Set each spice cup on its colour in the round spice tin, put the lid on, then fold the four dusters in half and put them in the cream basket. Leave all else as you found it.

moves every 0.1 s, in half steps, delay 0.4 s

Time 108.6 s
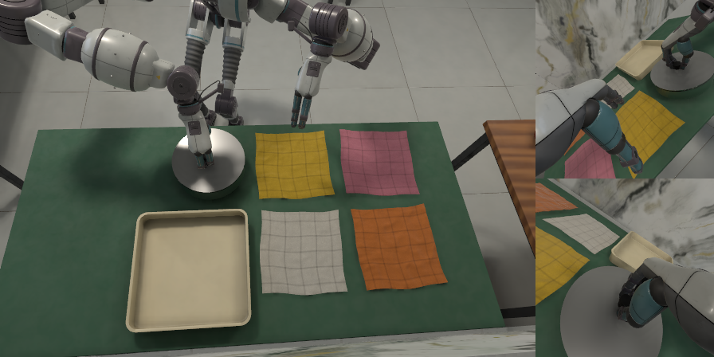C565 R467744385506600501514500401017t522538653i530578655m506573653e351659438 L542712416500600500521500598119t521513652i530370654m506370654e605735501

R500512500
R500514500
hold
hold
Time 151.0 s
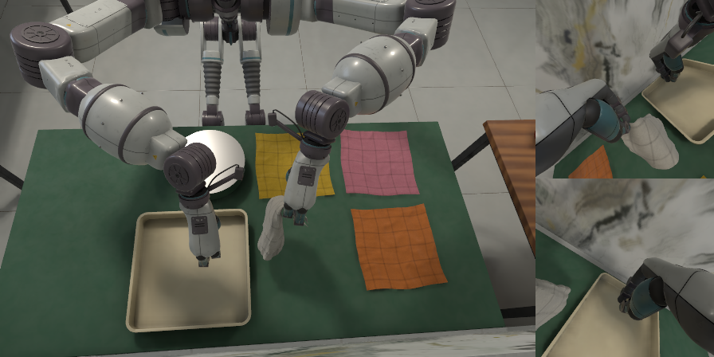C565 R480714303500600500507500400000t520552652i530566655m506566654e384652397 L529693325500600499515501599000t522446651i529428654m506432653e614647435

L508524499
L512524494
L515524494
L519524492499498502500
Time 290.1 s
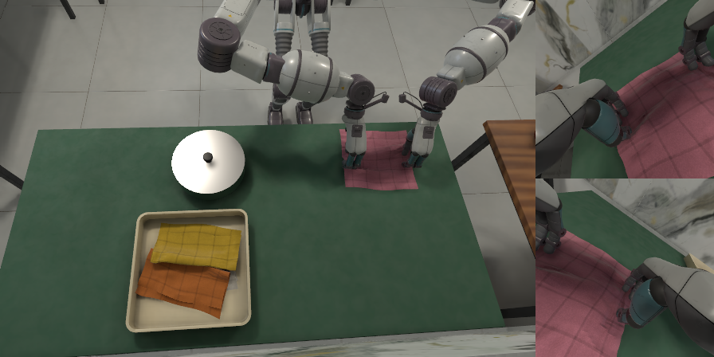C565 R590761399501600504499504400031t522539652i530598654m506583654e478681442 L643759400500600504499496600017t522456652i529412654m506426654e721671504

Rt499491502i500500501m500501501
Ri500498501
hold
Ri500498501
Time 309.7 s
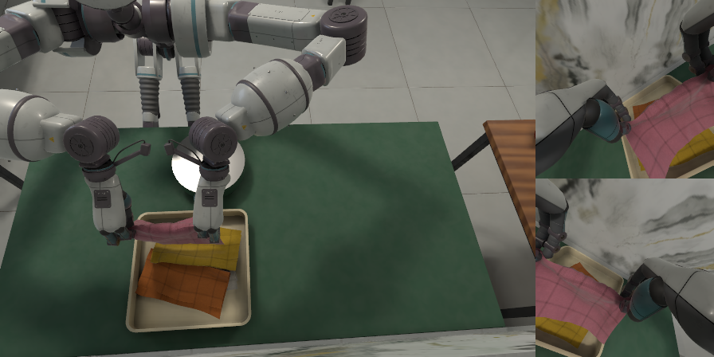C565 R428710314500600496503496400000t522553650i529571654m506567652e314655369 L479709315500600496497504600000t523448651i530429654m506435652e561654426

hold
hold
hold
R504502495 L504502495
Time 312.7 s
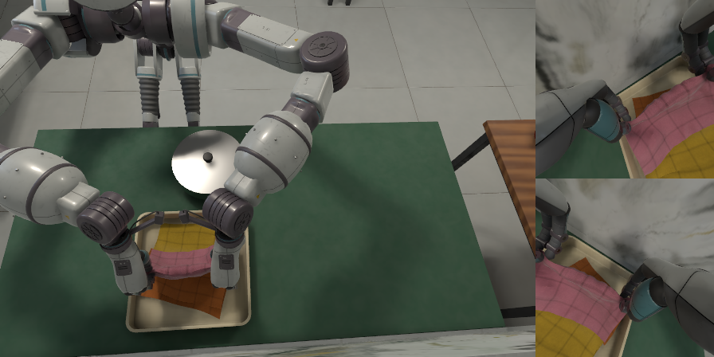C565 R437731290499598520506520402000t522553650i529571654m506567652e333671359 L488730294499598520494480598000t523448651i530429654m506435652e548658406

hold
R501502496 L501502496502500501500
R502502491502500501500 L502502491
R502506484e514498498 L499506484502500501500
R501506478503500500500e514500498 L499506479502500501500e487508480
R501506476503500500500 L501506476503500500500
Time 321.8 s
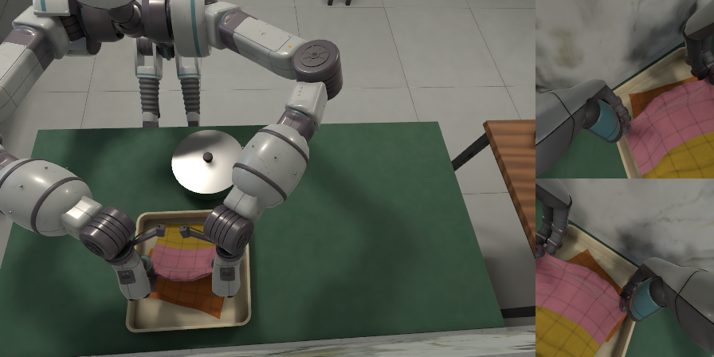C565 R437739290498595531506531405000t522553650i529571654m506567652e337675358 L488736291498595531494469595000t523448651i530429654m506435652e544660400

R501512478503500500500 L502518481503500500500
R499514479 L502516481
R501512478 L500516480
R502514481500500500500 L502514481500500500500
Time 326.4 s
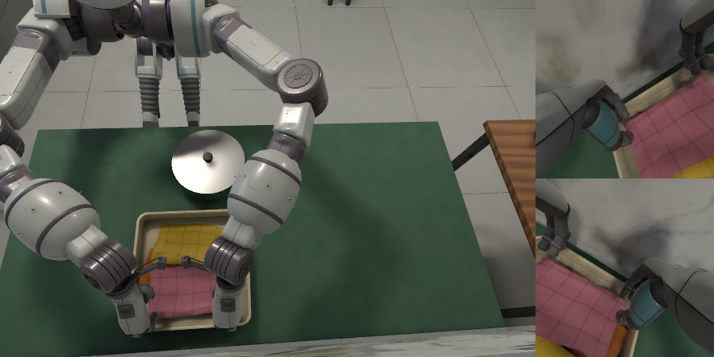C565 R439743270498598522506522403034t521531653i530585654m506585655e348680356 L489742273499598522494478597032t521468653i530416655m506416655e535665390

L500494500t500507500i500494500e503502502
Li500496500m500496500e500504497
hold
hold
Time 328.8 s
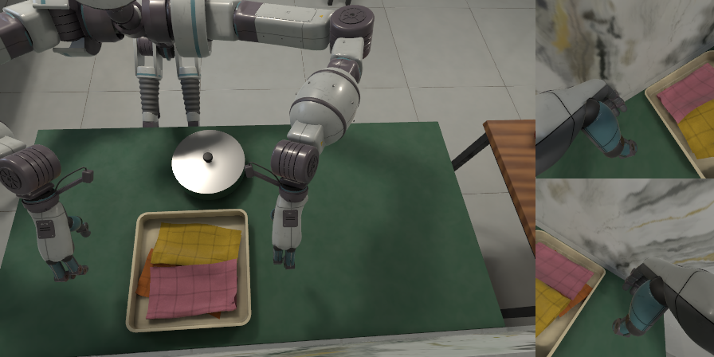C565 R399715301500600500506500400071t521513653i530604655m506604655e294662376 L525714309500600500494500600071t522488653i530396655m506396655e570664439

Rt501489500i500511500m500511500 Lt500512500i500489500m500489500
Lt500508500
hold
R502502501t499500500i500499500m500500499 Lt500499500i499501500m500500499
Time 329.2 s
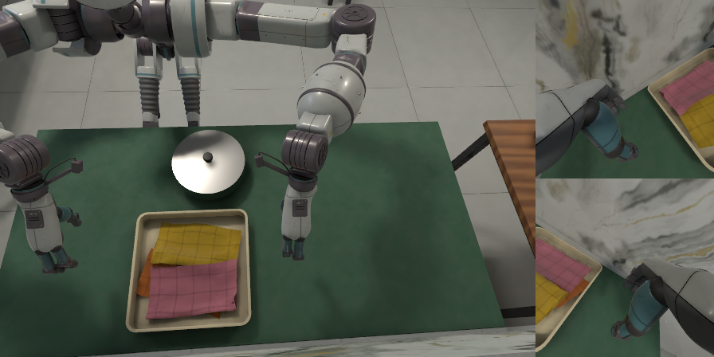C565 R394714304500600500506500400087t521505653i530612655m505612655e287662381 L529713313500600499494501600087t521495653i530388655m506388655e573667446

R507504498t500501500 L494502495t500499500m500501500
R516508492502500501500t500502500 L486508492t500498500i500501500
R530516487503500500500t500504500i500497500m500496500 L473516482503500500500t500496500i500504500m500504500
R542524482503500500500t500506501i500496501m500497501e539500475 L464524475t500496501i500502500m500502500
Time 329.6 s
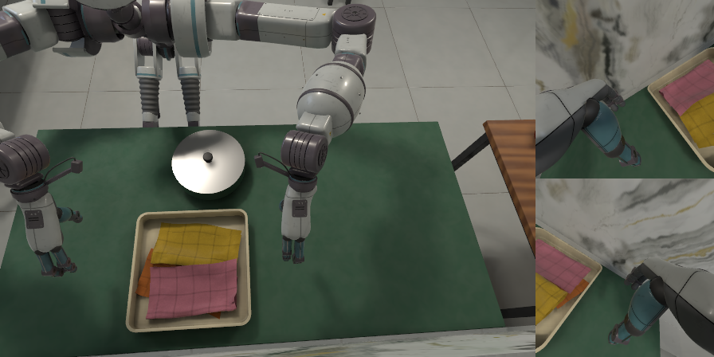C565 R394714304500600500506500400105t522495653i530621655m505621655e287662381 L529713313500600500494500600106t521505653i530379655m505379655e573667446

R551528476503500500500t500501500i500499500 L453528469503500500500t500486501i500508501m500505500
R555530474503500500500t500503500i500497500m500497500 L451530468503500500500t500498500i500501500m500502500
R558532476503500500500t500505500i500495500m500495500 L450530467503500500500t500497499i500503500m500505500
R558532476502500501500t500509500i500491500m500492500 L450532467503500500500t500500499i500505499m500506500e476496449
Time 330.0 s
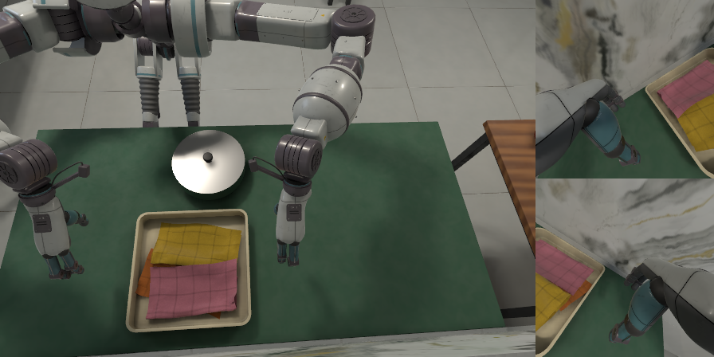C565 R399716302500600501506501400099t521499653i530618655m505618654e291663378 L525715311500600501494499600099t521501653i530383655m505382654e571666443

R558530476502500501500t500510500i500490500m500490500 L449530468503500500500t500494500i500509500m500509500
R557532478503500500500t500510500i500490500m500489500e555512474 L449530468504500501500t500492500i500510500m500510500
R555530477t500509500i500491500m500490500e557512475 L449528468t500489500i500510500m500511500
R554530476503500500500t500504500i500497500m500498500e554512478 L449530468502500501500t500494500i500503500m500501500
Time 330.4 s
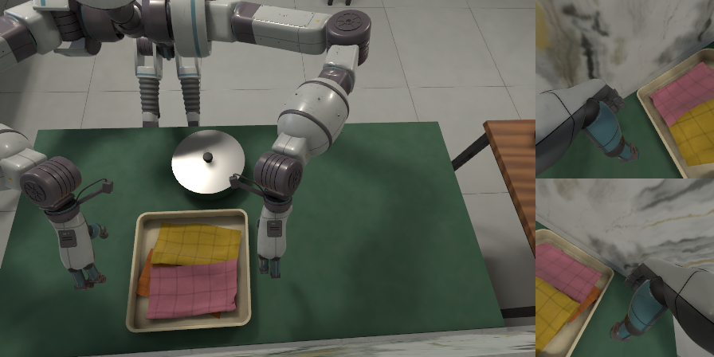C565 R411723297500600504507504400089t521503654i530613655m505614655e302665371 L514721304500600503494497600089t521496653i530386655m506386654e567662432

R550532478t500498500m500499500e551514479 L455532470502500501500t501485499i500509499m500505499
R545532481501500498500t500499500i500498500m500497500 L461532475503500500500t500501500i500502500m500502500
R535534484501500498500t500503500i500495500m500495500 L467532480503500500500t500499500i500504500m500507500
R528532486t500508500i500494500m500494500 L472532484t499500500i500505500m500505500
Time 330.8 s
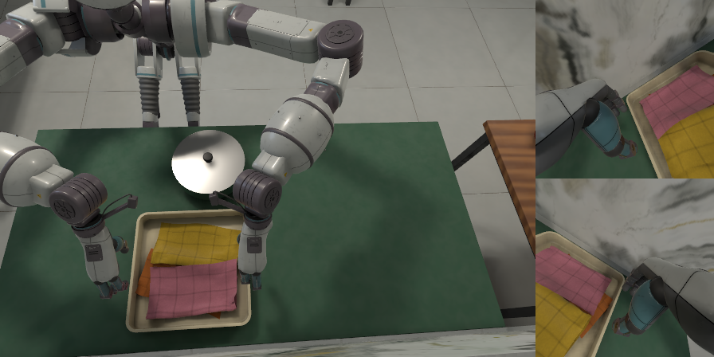C565 R423729292499600506506506400065t522515654i530601655m506601655e315667365 L503728297500600506494494600067t521486653i530399655m506398655e560661421

R527534488502500501500t500511500i500495500m500494500 L477534485502500501500t500494500i500505500m500508500
R527532488t500511500i500494500m500494500 L478532486t500491500i500506500
R526534489503500500500t500510500i500494500m500494500e529516492 L478534486502500501500t500490500i500505500m500505500
R521534489t500503500i500494500m500494500e525512494 L480534487t500491500i500505500m500505500
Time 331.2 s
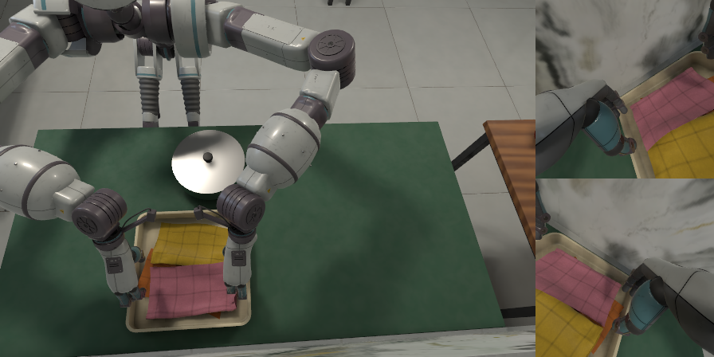C565 R432737288499600509507509401062t522516654i530598655m506598655e325671361 L494735292500600509494491599059t522482653i530403655m506402654e554661412

R518530489t500504500i500493500m500494500 L481530488501500498500t500497500i500505500m500505500
R515530494t500503500m500494500 L486530492t500497500i500505500m500505500
R508530496500500500500t500508498i500494499m500498499 L494528495500500500500i500502500m500501500
R504528498t500501500i500498500m500498500 L497526498t501489497i500507498m500503499
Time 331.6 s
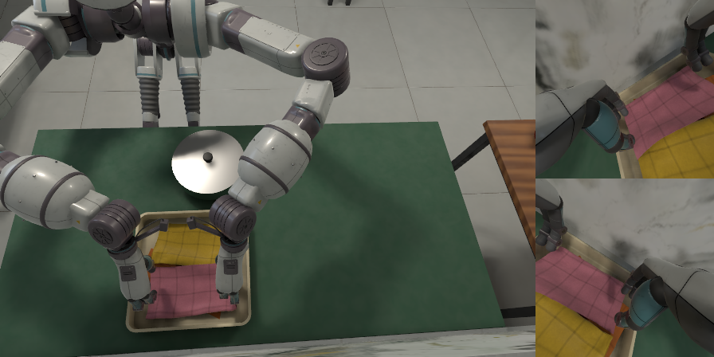C565 R437744285499599511507511401042t522528654i530590655m506591655e332675359 L490742289499599510494490599042t521472653i530410655m506410654e550663406

R501524498t499500500 L498524499t500500499i500501500m500500501
R500524500i500501500 L499524502t500495499i500504500m500502500
R499522502 L502522501t499505501i500498501m500500501
R499520502 L500520500t500499501i500501500m500502500
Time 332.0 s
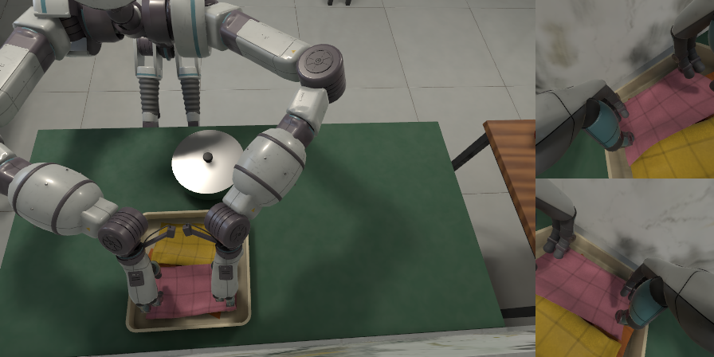C565 R440750284499599511507511401030t522533653i530583655m506585654e336679358 L487749287500599511494489599033t522468653i529415655m506414654e548664402

R500514500 L500516500t500504501i500498500m500501500
R500512500 L500512500t500502501
R500510500 L500508500
R500508500e503498500 L500508500m500499500
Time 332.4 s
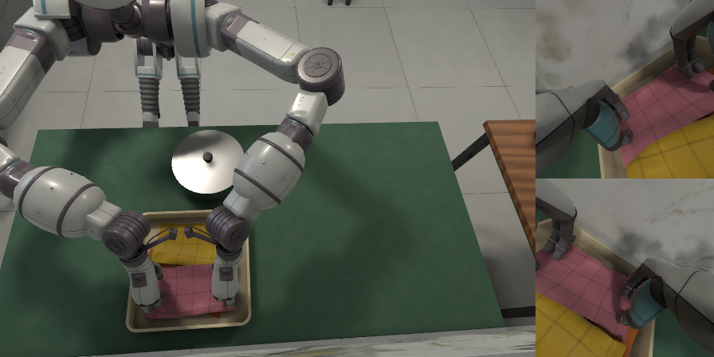C565 R440755284499599511507511401032t521532653i530584655m506584655e336682357 L487754287500599511494489599028t522465652i529418654m506416655e547666402

R500506500 L500506500e503510500
L500504500
R500504500 L502504501
hold
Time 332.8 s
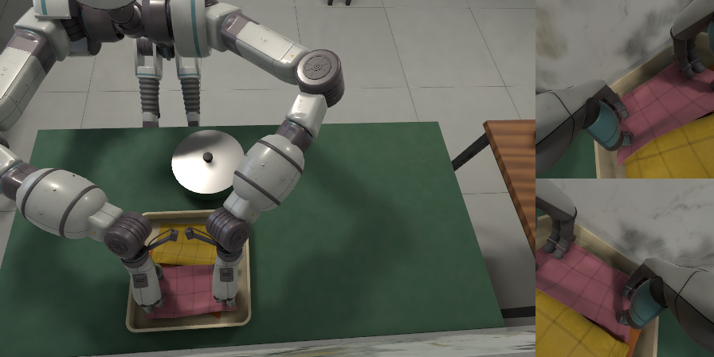C565 R440758284499599511507511401032t521532653i530584655m506584655e336683357 L487756287500599511494489599031t521468653i529417654m506417655e547667401

hold
hold
R501502498503500500500 L501502498504500501500
L501502496509500502500i501499501
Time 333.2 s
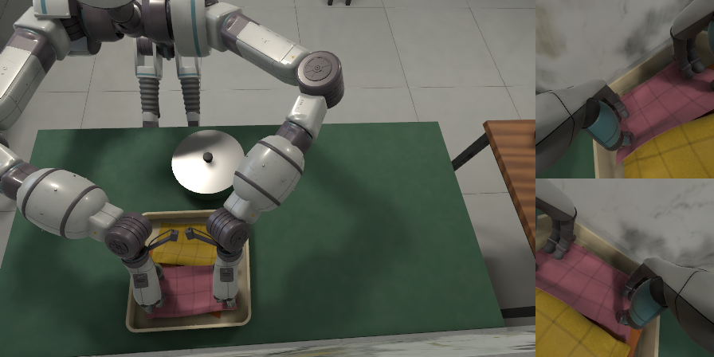C565 R440759284499599511507511401031t521532653i530584655m506584655e336683357 L487757287500599511494489599031t521468653i529417654m506416655e547668401

R500504497504500501500 L499502494512500501500
R500504497507500500500m500501500 L499502494513500500500t500501500
R501504498 L501502496512500501500
R500506497504500501500 L501504496510500500500t500500499i500498500
hold
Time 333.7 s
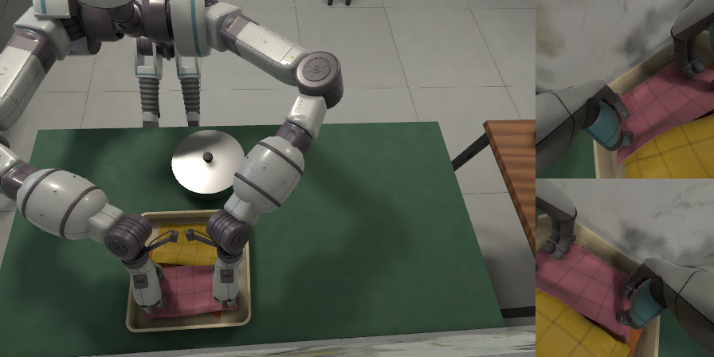C565 R440758284499599512507512401031t521532653i530584654m506584655e337683357 L487757287499599514494486599031t521468653i530417654m506416655e546668400

L500504500503500500500i500497500
R500504500 L500504500
Ri500502501 Lt500500501
Rm500502501
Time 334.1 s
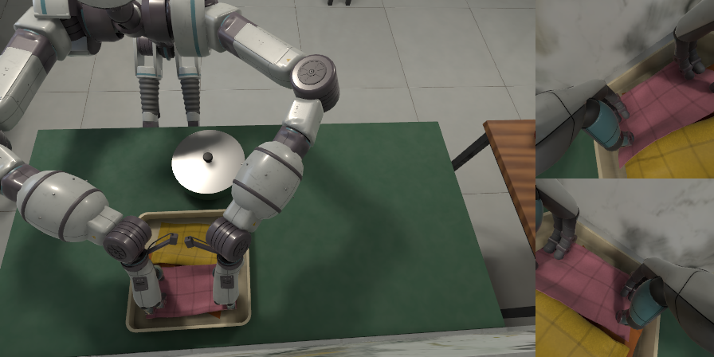C565 R440759284499599515507515401031t521532653i530583654m506583654e338684357 L487756287499598522494478597032t521468653i530417655m506416655e544668397

R500506497 L501504496t500499500i500501500m500502500
R501506496 L500504493t500494498i500504499m500504499
R500506493 L500506493t500495499
R499506492 L500504493t500498500i500501500m500501500
R499506492i500503501 L500502490t500501501
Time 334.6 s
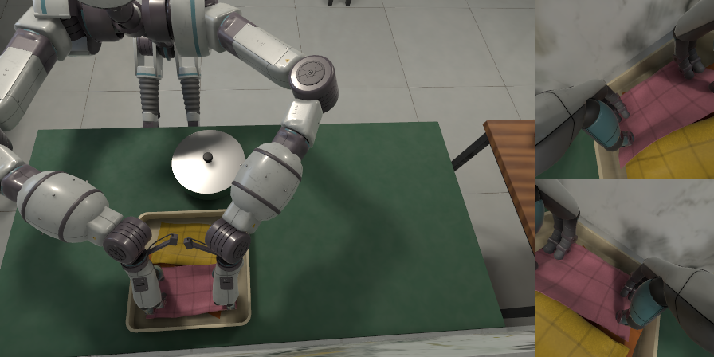C565 R440758283499599515507516401031t521532653i530583655m506584654e338684357 L487756287499597523494477597032t521468653i530417654m506416655e543668397

R500506493m501502501 L500502490
R502506491i500504500 L500502490m500501500
R502506491 L502502491
R502508491m500502500 L502502491
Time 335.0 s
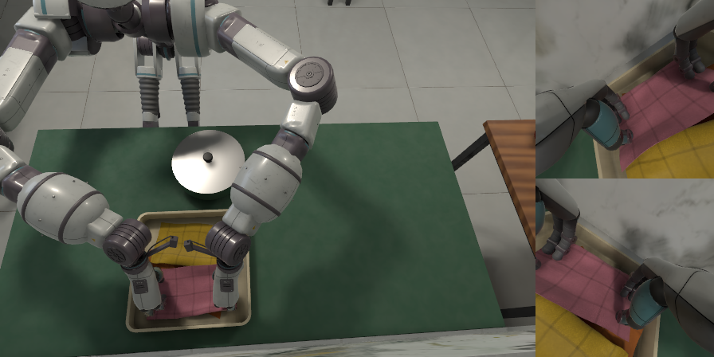C565 R440759282499599516507516401031t521532653i530583655m506584654e339684357 L487757285499597523494477597024t522464652i530421653m506419654e542668396

R499506492 L502502491
R499506492m499503501 L502502491i500499501
R500506493 L502502491
R501506496
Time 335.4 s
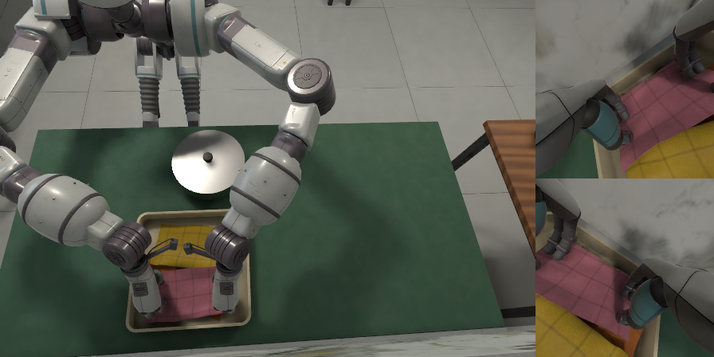C565 R440759281499599516507516401031t521532653i530584654m507584654e340684357 L487757283499597523494477597024t521465653i530421654m506419654e541669395

Ri500503501 L500504497
hold
hold
R498508503 L500502503
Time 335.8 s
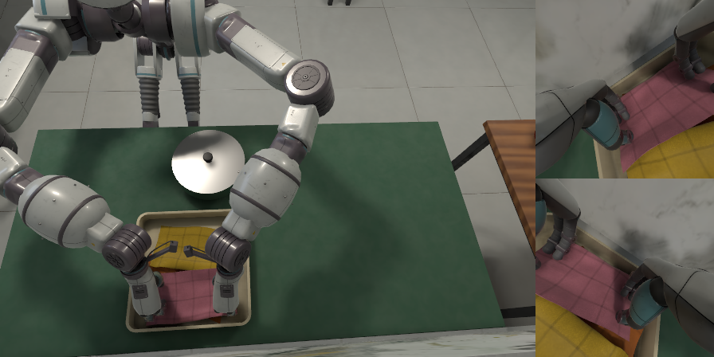C565 R440759279499599516507516401032t521532653i530584654m506584654e341685357 L487757282499597523494477597024t521465653i530421654m506420654e540669394

R498508506 L501502506
R499508512 L498504509
R498508513 L500504510
R499508514i500500501 L500504510
R499508514m500500501e494494501 L500504510
R499508514i500499500 L499504512
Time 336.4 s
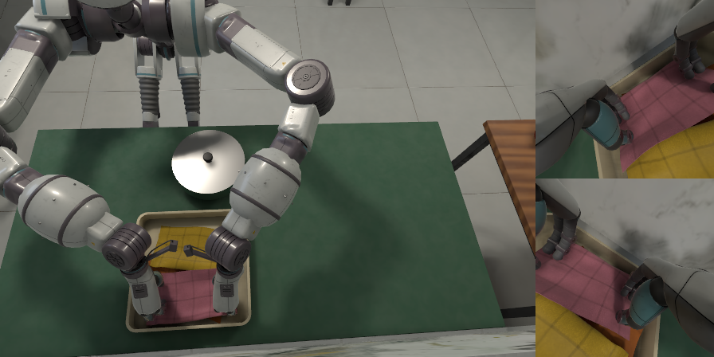C565 R440759280499599515507515401033t521532653i530585655m506585655e340685357 L487757282499597523494477597024t521465653i530421654m506420654e541669394

R498510516m500499501 L500504513
R498508516m500499500 L500504510
R498508513i500499500 L500504510
R498508513 L499504512
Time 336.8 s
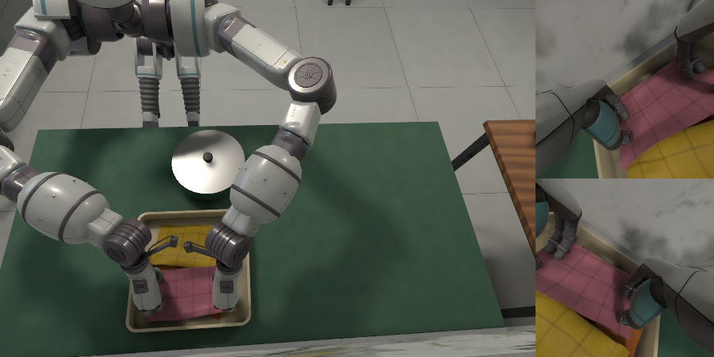C565 R440758282499599515507515401033t521532653i530586656m506586655e339684357 L487757285499597522494478597025t521465653i530421654m506420654e542668395

R499508514i501499499 L499502512
R500504513 L498498509
R500498510 L501494506
R499490504 L500488503
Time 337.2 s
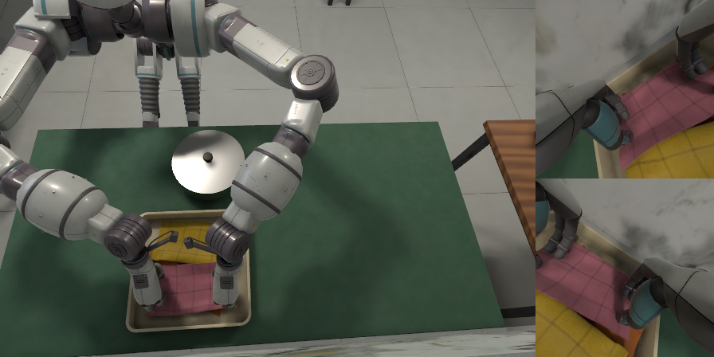C565 R440759285499599515507515401032t521532653i530585655m506584655e337683357 L487757287499597522494478597025t521465653i530421654m506420654e543668397

R500482503 L500482500
R500478500i499500501 L500478500t500503500i500496500m500496500
R500478500 L500478500
R500480500e499486502 L500480500
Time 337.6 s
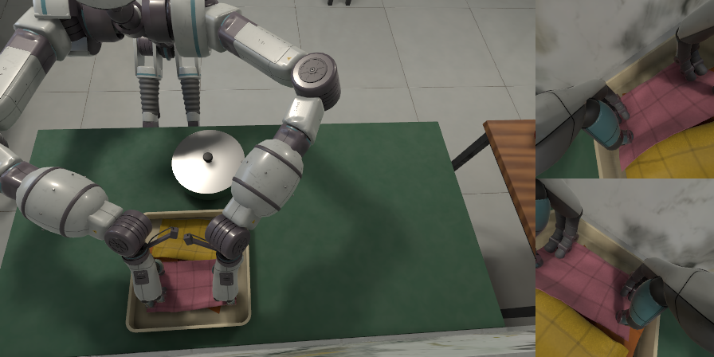C565 R440758288499599515507515401031t521532653i531583654m506584655e336683357 L487756289499597523494477597025t521465653i530420655m506420654e544667398

R500484500e502484501 L498484499
R500492500 L500490500
hold
R500502500 L500502500
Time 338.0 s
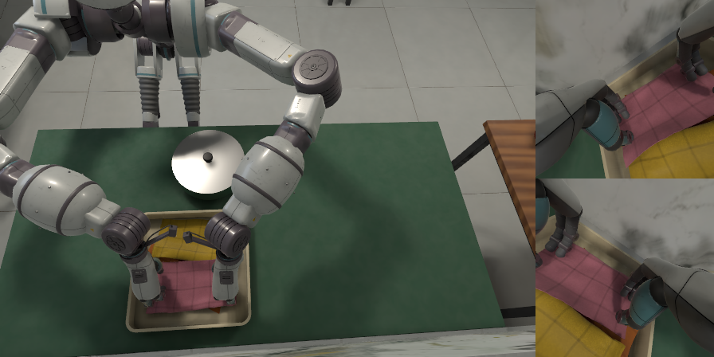C565 R440754288499599516507516401032t521532653i530584655m506584655e335681357 L487752289499597523494477597030t521467653i530417655m506417654e545665399

hold
L500500497
R500502490503500500500 L504502491503500500500
R499504479506500499500 L508504483504500501500
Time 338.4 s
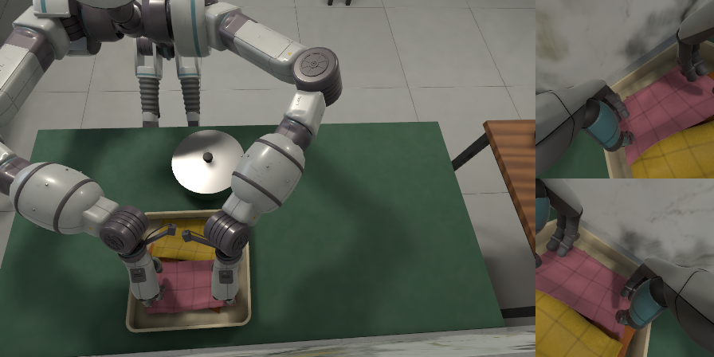C565 R440752288499599516507516401032t521532653i530584655m506584655e335679358 L487749289499597523494477597032t521468653i530416655m506416654e545664399

R497508470507500500500 L510508477507500500500
R498508466507500500500 L512508474509500502500
R498506466507500500500 L512508474509500502500
R499506472507500500500 L511510478507500500500
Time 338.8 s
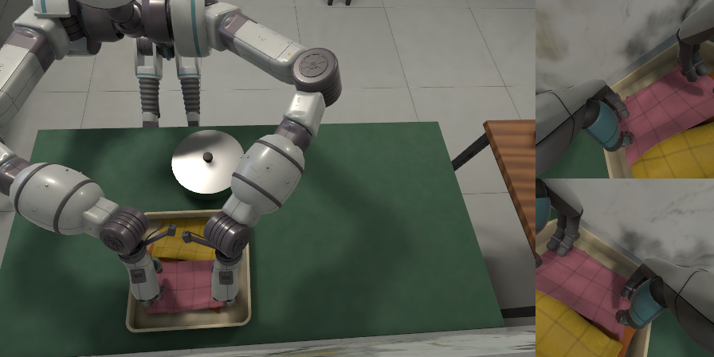C565 R440752287499599516507517402032t521532653i530584655m506584655e336680358 L487749289499597523494477597032t521468653i530416655m506416654e544664399

R501510483 L507512488
R499516492 L504516495501500498500
R498518499500500500500 L501516498
R500516500e500502500 L500516500e504514498
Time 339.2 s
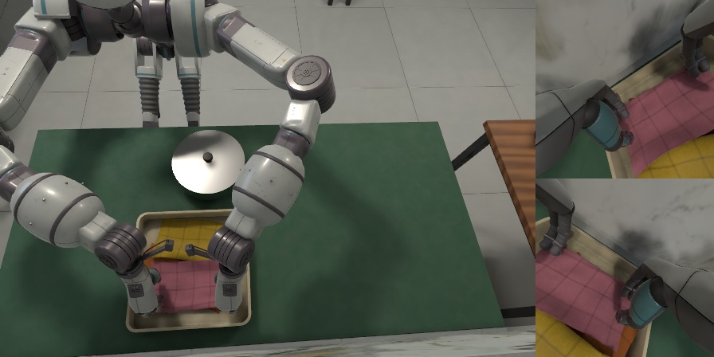C565 R439753281498597522506522403032t521532653i530584655m506584655e341683357 L490751284498596529494471595032t521468653i530416655m506416654e540666394

R500514500 L500516500
R502514501 L502516501
hold
R499504504 L499504504
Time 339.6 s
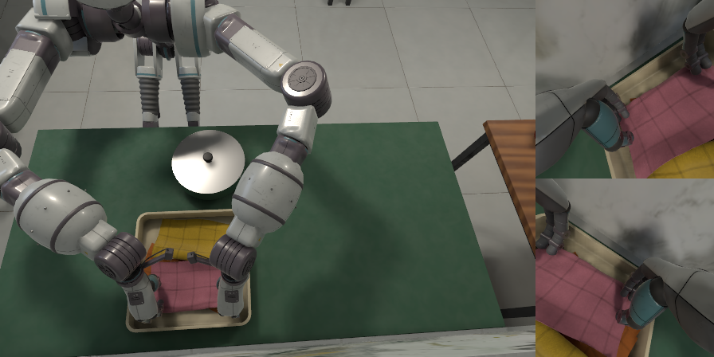C565 R439756279498597525506525403032t521532653i530584655m506584655e343685356 L490754282498595531494469595032t521468653i530416655m506416654e538668392

R500506507 L500504507
R499504512m500501500 L500504510
R499504514i500501500 L500504510
R499504514 L499504512
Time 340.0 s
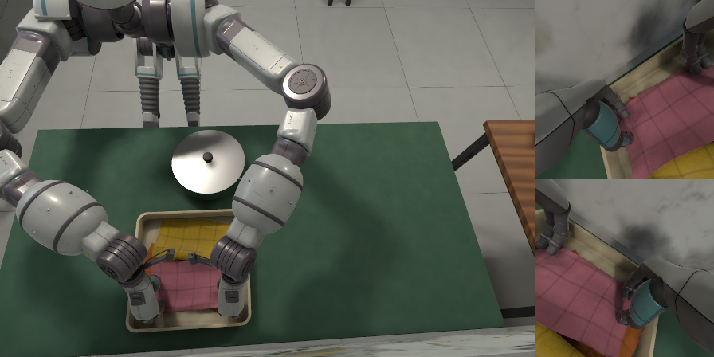C565 R439759279498597524506524403031t521532653i530583655m506584655e343685356 L490756282498595531494469595031t521468653i530417654m506416654e538670392

R498504513i501501499 L497504510m500500501
R498504513 L499504512
R499504512 L500504510i499499501
R500502510 L500502507
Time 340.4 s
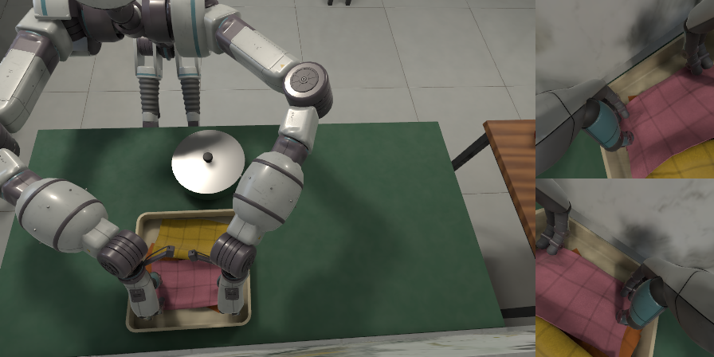C565 R439759281498597524507524403031t521532653i530583655m506584654e342685356 L490757284498595531494469595031t521468653i530417654m506416654e539670393

R501494506 L500494503
R500486503i499500501 L502488501i500499500
R500478500e499484502 L502480501
R500476500e502480501 L499476502i501500499m500500499
